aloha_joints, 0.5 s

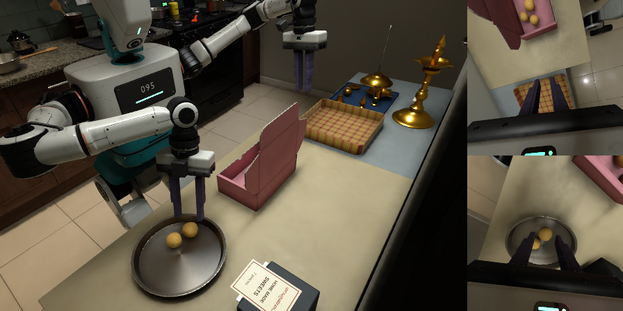R joints 103 28 -94 97 -90 100 -52, 489 -155 67, 14 -22 -97, 87 49 1, 49. L joints 139 56 -118 85 -66 98 -70, 479 364 217, 14 -6 -99, -98 10 -15, 23. Torso joints 269. Camera 923 -416 613, -56 56 -60, 73 68 -5
[2.432, 0.982, -2.057, 1.488, -1.147, 1.707, -1.223, 0.18, 1.800, 0.488, -1.634, 1.688, -1.577, 1.751, -0.909, 0.38, 0.269]

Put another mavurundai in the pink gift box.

[2.431, 0.983, -2.057, 1.489, -1.147, 1.705, -1.222, 0.18, 1.740, 0.505, -1.698, 1.693, -1.640, 1.669, -0.913, 0.36, 0.269]
